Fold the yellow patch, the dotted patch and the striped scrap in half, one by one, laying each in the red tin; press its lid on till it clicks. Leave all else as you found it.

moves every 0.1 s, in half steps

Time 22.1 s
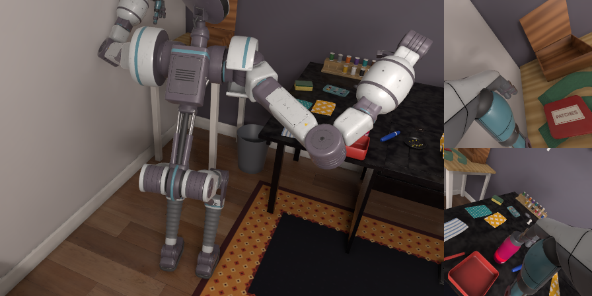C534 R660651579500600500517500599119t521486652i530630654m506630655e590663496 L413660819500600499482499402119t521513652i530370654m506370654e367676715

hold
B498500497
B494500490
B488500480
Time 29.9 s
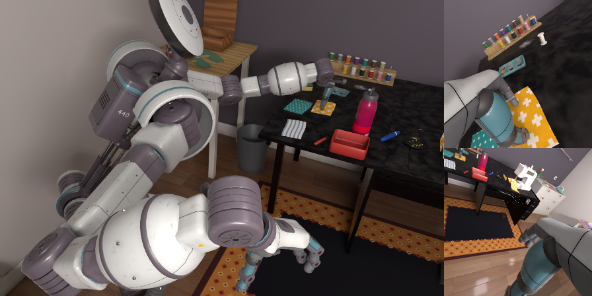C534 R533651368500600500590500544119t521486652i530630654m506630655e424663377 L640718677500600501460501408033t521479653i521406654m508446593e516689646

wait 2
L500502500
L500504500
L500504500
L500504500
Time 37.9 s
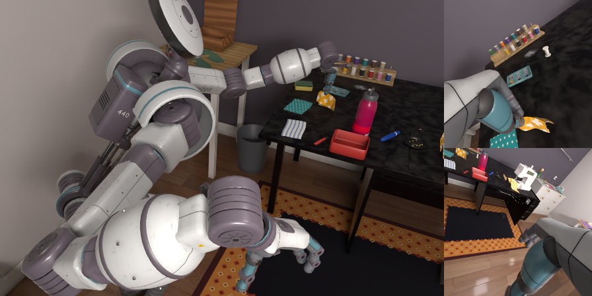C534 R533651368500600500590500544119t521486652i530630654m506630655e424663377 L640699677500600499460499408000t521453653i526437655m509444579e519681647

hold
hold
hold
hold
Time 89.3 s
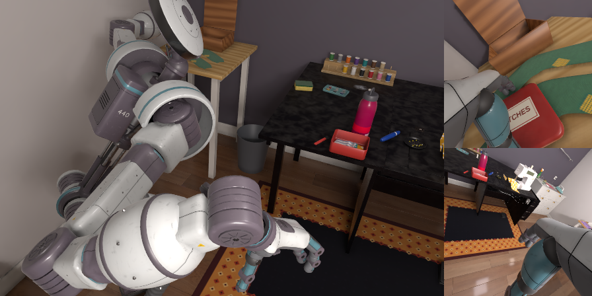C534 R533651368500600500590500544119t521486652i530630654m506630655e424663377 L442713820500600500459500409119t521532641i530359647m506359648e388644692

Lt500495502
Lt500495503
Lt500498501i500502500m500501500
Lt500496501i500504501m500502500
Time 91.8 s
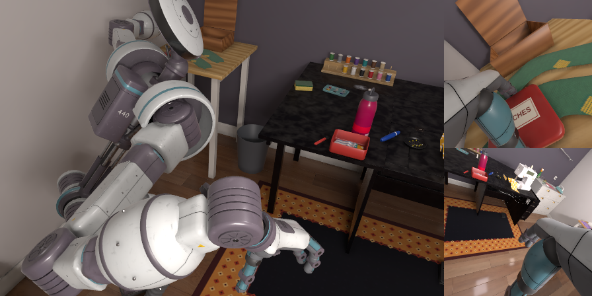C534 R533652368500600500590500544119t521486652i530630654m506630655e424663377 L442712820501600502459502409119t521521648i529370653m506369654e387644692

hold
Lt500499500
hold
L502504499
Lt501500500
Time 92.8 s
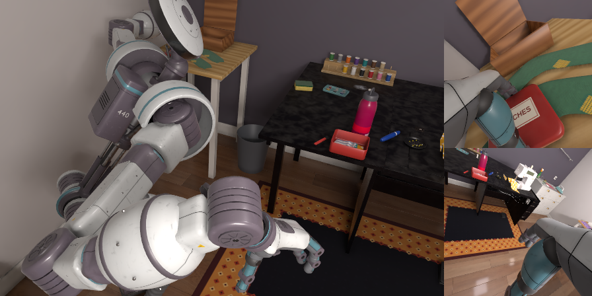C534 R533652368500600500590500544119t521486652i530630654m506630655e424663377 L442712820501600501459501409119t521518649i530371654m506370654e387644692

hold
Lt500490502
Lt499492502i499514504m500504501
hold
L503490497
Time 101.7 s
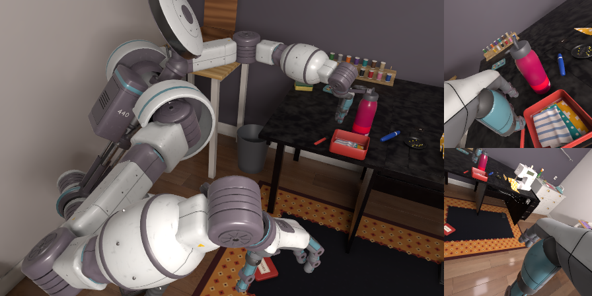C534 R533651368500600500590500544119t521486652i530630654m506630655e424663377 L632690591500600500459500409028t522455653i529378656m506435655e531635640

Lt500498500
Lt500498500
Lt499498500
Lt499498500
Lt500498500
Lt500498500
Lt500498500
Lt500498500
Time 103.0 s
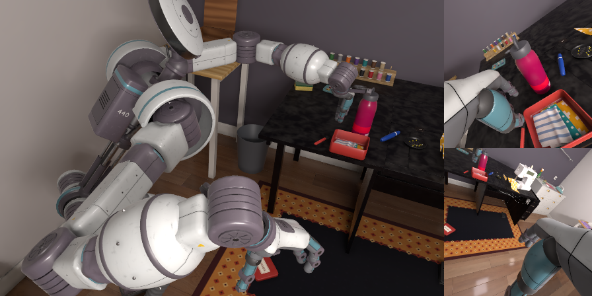C534 R533651368500600500590500544119t521486652i530630654m506630655e424663377 L632690591500600500458500409023t521450653i530376655m506436654e531635640

Lt500498500i500503499
Li500503500
Lt500499500i500505500
Li500505500
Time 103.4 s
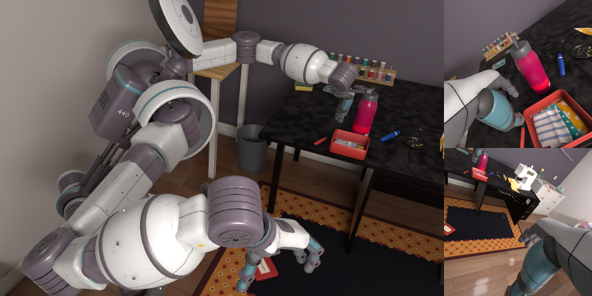C534 R533651368500600500590500544119t521486652i530630654m506630655e424663377 L632690591500600500459500409020t522448653i530380655m506436654e532635640

Li500504500
Li500504500
Li500505500
hold
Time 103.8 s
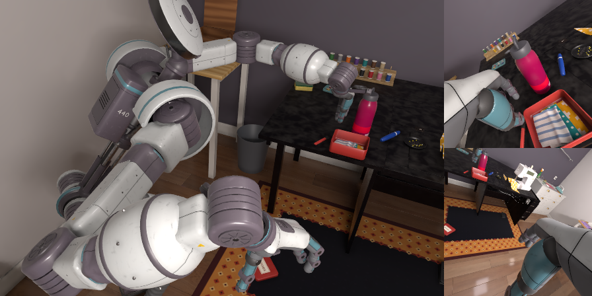C534 R533651368500600500590500544119t521486652i530630654m506630655e424663377 L632690591500600500459500409017t521449653i530388655m506436654e532635640

Li500504500
Li500505500
Li500505500
Li500505500
Li500505500
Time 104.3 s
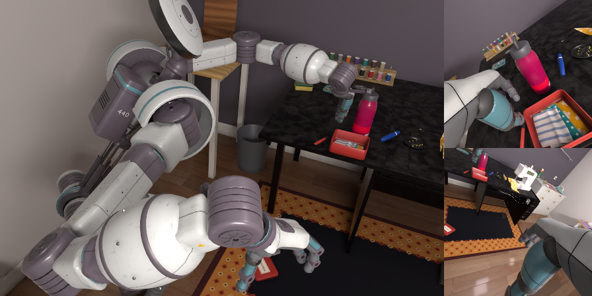C534 R533651368500600500590500544119t521486652i530630654m506630655e424663377 L632690591500600500459500409013t521448653i530394655m506436654e532635640

Li500505500
Li500505500
Li500505500
Li500505500
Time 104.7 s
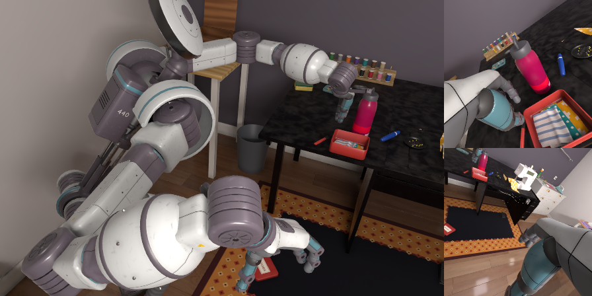C534 R533651368500600500590500544119t521486652i530630654m506630655e424663377 L632690591500600500459500409010t522448653i530400655m506436654e531635640

Li500505500
Li500505500
Li500505500
Li500505500
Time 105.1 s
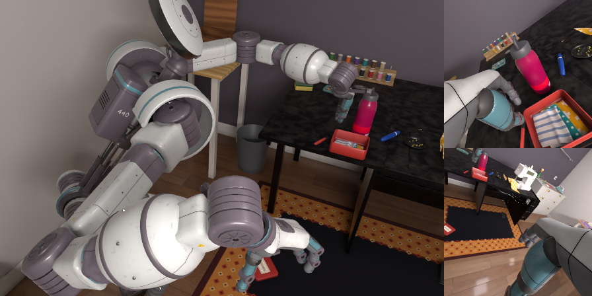C534 R533651368500600500590500544119t521486652i530630654m506630655e424663377 L632690591500600500458500409007t522448653i530406655m506436654e531635640

Li500505500
Li500505500
Li500505500
Rt500499500i500502499 Li500505500
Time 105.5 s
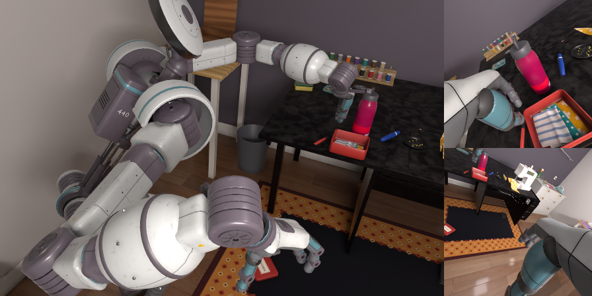C534 R533651368500600500590500544119t521486652i530630654m506630655e424663377 L632690591500600500458500409004t521448653i529413655m506436654e532635640

Rt500491496i500511495m500506497 Li500505500
Rt498482490i500525486m500514491 Li500505500
Rt500475484i500525481m500524483 Li500505500
Rt501477482i500517485m500523481 Li500505500
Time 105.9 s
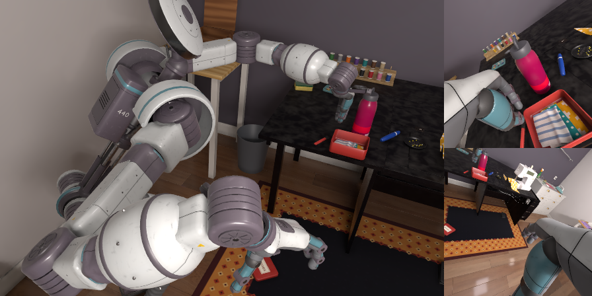C534 R533651368500600500590500544119t520469643i530651642m506644646e424663377 L632690591500600500459500409001t521448653i529419655m506435654e531635640

Rt499487487i500511488 Li500506500
Rt500495493i500505494m500508493 Li500506500
Ri500502497 Li500506500
Rm500501499 Li500506500
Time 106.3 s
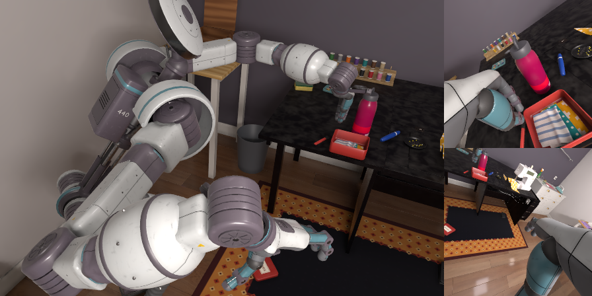C534 R533651368500600500590500544119t521456630i530660630m506660632e424663377 L632690591500600500459500409000t521448653i529426655m506435654e532635640

R508510506t501504503i500495505m500496504 L488492505t500506500i500504500m500494500
R522530520t501507506i500491508m500492507 L469480513t500510500i500498500m500490500
R541554539500502500500t500510510i500489511m500489510 L453466524t500512500i500493500m500488500e469472544
R555572553t500511510i500488510m500489510 L439460533t500512500i500490500m500488501e457446555
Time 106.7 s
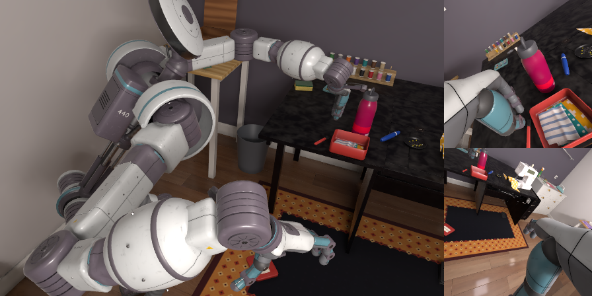C534 R538658372500600500590500543119t522462636i530652638m506653639e425666377 L627686594500600500458500409010t521457653i529426655m506426654e528633645

R563584562t500511508m500489508 L436458539t500512500i500489500m500489501e450434555
R566588565500502500500t500509505i500494504m500495504 L435460544t500512500i500489500m500489500e443432556
R567590567t500503503i500499501m500499500e512518498 L438464550500502503500t500512500i500489500m500489500e441444555
R564590566500502497500t500499499i500494503m500498500e523526499 L437470556500504503500t500512500i500489500m500489500e440464559
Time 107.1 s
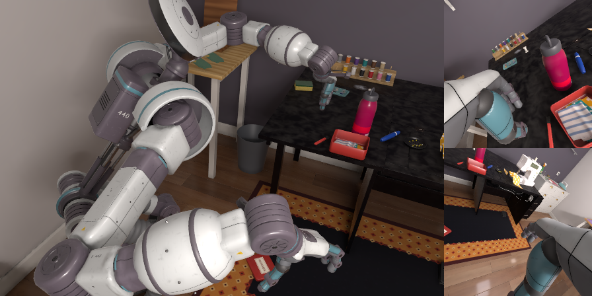C534 R552676385499600500591501542119t521474645i530644645m506644646e429671376 L613678603500600500458500409038t521471653i529412655m506412655e517620657

R561590569t500491495i500498501m500498501e523530499 L441472560t500512500i500489500m500489500e438478560
R558592572500502497500t500496497 L443482566498502501500t500511500i500489500m500489500
R556592576t500502501 L449484570498504501500t500511500i500489500m500489500
R553592575500502500500m500500501 L451488573t500511500i500489500m500489500
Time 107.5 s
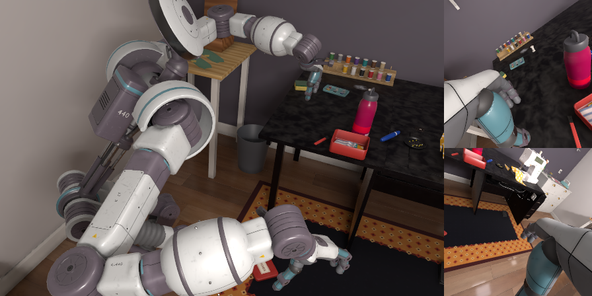C534 R565696400500600500591500541119t522470642i530641646m506642647e436675375 L601673617501600500455500411066t521485653i530398655m506398655e502618670

R549592576t500505503m500501500 L454494573501504502500t500512500i500489500m500489500
R546592579500502497500t500512503i500492503m500495501 L458496575501506502500t500512500i500489500m500489500e429496547
R543594582500502497500t500500499i500501500m500499500 L461500578500506500500t500511500i500489500m500489500e428494542
R540594581500502497500t500499499i500502499m500501500 L462500579500506500500t500511500i500489500m500489500
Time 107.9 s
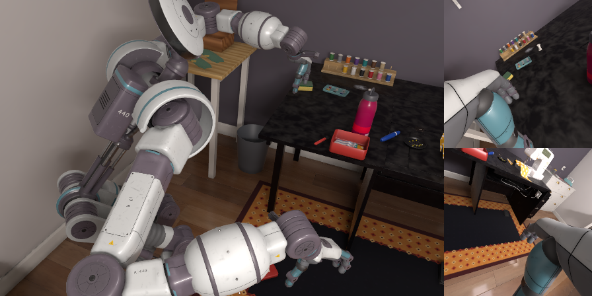C534 R575716417499600500592501539119t522479646i530637648m506640647e445678373 L592672633500600500452501412095t521500653i530384655m506384655e487618681

R536594582 L462506579498506501500t500511499i500490499m500489499
R533592585t502498500m500501500 L462504579498504501500t500509499i500494500m500491500e424510538
R530592588499502498500t500499500 L462504579500504500500i500495499e428510532
R525592589 L461502578502506499500
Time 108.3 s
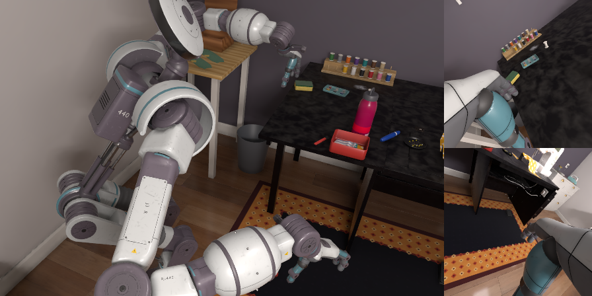C534 R582736435499600499592501538119t523474645i530642646m506642647e457683372 L584673650500600500449500414119t521512652i530373654m505372655e471620689

R521592590502502499500 L461502578500506500500
R518590589 L462500579500506500500
R514592591 L462502579500504500500
R511592593502502499500 L462504579500504500500
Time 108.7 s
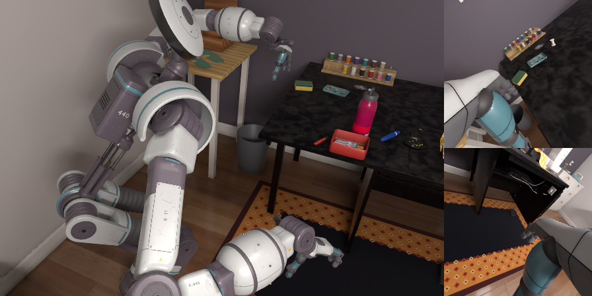C534 R586756454499600500593501537119t522474645i530642646m506642647e471693375 L576673667500600500445500417119t521512652i530372654m505372655e456625695

R508590596 L464504572500504500500
R503590597 L471502561500504500500
R500588597 L481500542500504500500e464502507
R498588596 L490500519
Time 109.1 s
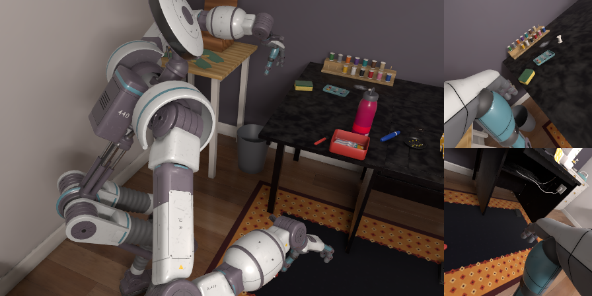C534 R588775474499600500593500536119t522474645i530642646m506642647e481709385 L570674680500600500442500418119t521512652i530372654m505372655e445628697

R493588597500502500500
R489588598
R487584600
R483582601 L501500502
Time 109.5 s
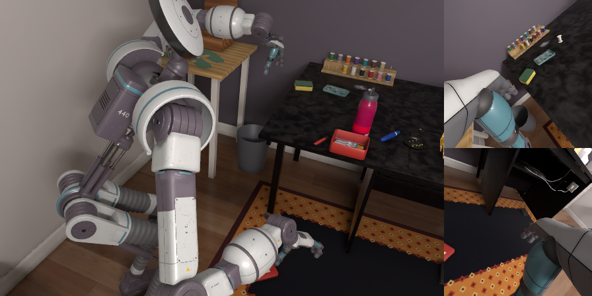C534 R586793495499600500594501535119t522474645i530642646m506642647e482730403 L569674681500600500442500419119t521512652i530372654m505372655e444627697

R480580601500502497500
R479580599
R478582597
R478582597
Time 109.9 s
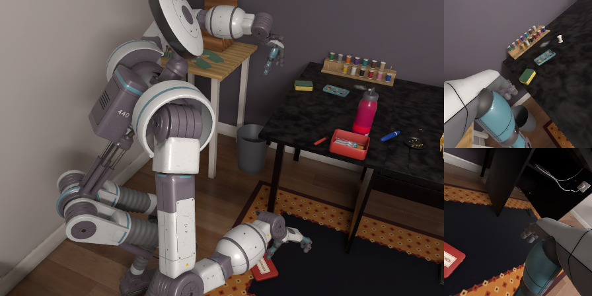C534 R582811516500600499594500534119t522474645i530642646m506642647e479746424 L570674681500600500442500419119t521512652i530372654m505372655e444627697

R479580599
R479578599
R478580597502502499500e488538594
R476580599
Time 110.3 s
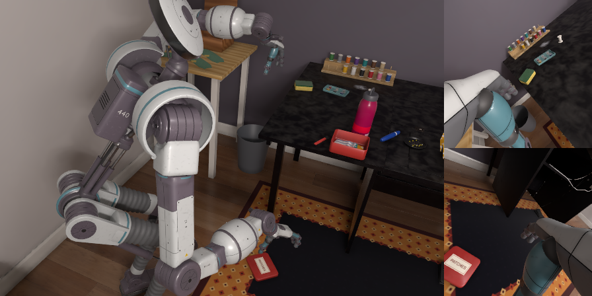C534 R578828537500600500594500533119t522474645i530642646m506642647e476755445 L570674681500600500442500419119t521512652i530372654m505372655e444627697

R478580597
R478580597e514518582
R478580597e546510561
R479578593e570504551
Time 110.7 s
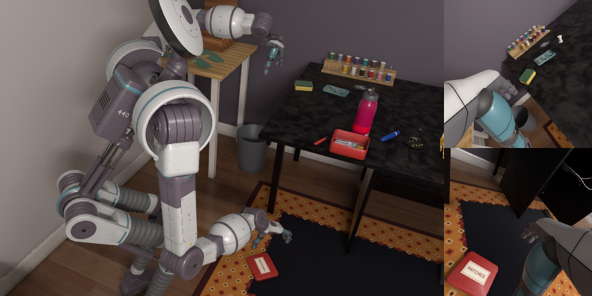C534 R573846559500600500594500533119t522474645i530642646m506642647e480760463 L569673681500600500442500418119t521512652i530372654m505372655e444627697

R480570582e566502547
R488554563500502500500e552500543
R491536539e529500531
R496514517
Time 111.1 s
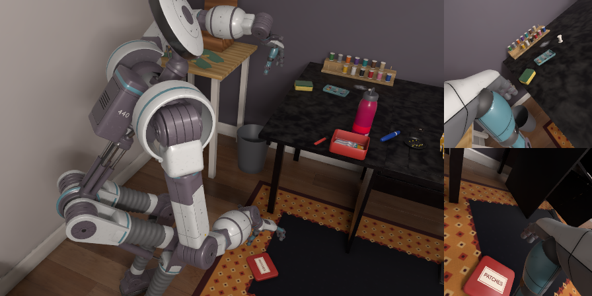C534 R570858573500600499595500532119t522474645i530642646m506642647e491760472 L570674681500600500442500419119t521512652i530372654m505372655e444627697

hold
hold
hold
R499506498 L500506500e501524502
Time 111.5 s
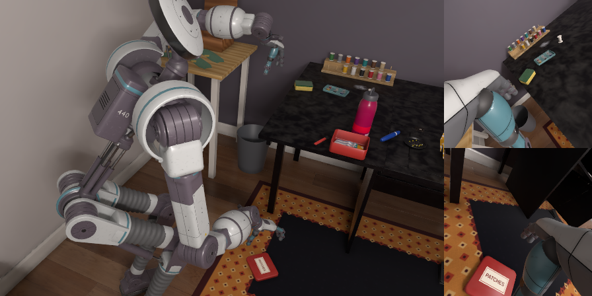C534 R570858574500600500595500532119t522474645i530642646m506642647e491760473 L570674681500600500442500419119t521512652i530372654m505372655e444627697

R499520498e499516498 L500520500e511576507
R496538498e499534498 L501542502e518622509
R496552498e499544498 L503558503e522640505
R500552500501500502500e500544503 L501556502e523634502
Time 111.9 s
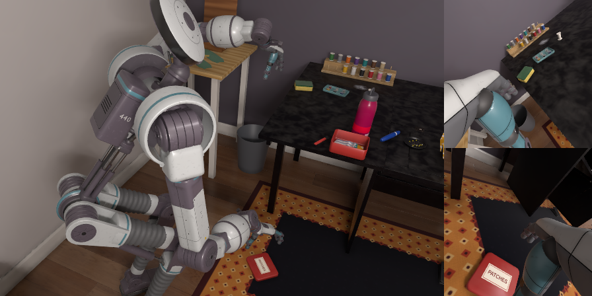C534 R569866573500600499595500532119t522474645i530642646m506642647e490766473 L570681681500600500442500419119t521512652i530372654m505372655e447649698

R500546500e500544503 L499548498e520616499
R500542500e500544500 L500542497e521606498
R503538500e502544499 L502540499e526604496
R504536502e503544497 L500538500e529608494
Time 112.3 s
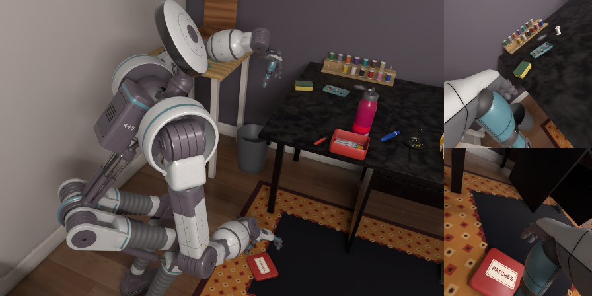C534 R569876573499600500595501532119t522474645i530642646m506642647e490776473 L570691681500600499442500418119t521512652i530372654m505372655e451673698

R504524502e504544492 L499524498e535606492
R504508502500500497500e502528493 L499506498e534584487
L499496498e521542490
hold
